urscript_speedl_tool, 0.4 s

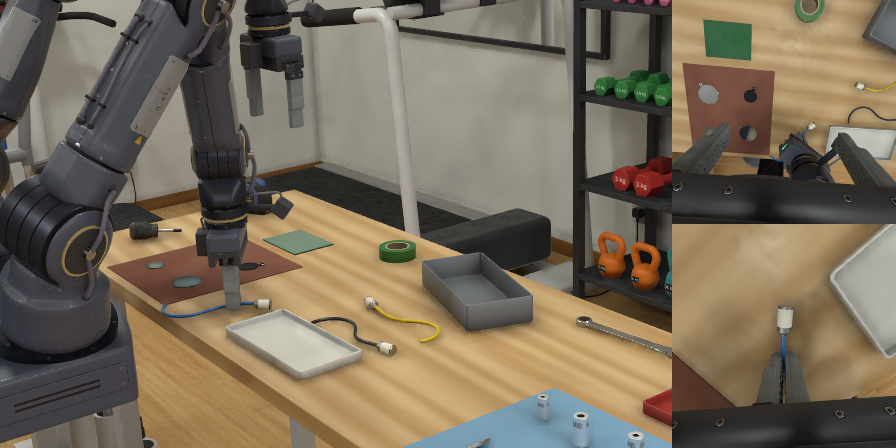R -192 609 1566, 0 100 0, -2 0 -100, 3. L -114 354 1685, 0 100 0, 55 0 -84, 110. Camera 623, -2 30 95, 100 6 0

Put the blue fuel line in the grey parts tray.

speedl(in_tool([0.044, 0.037, -0.134, 0.00, 0.01, 0.17]), a=5) # right
rq_move(255) # right
speedl(in_tool([0.000, 0.000, 0.000, 0.00, 0.00, 0.00]), a=5) # left
rq_move(0) # left
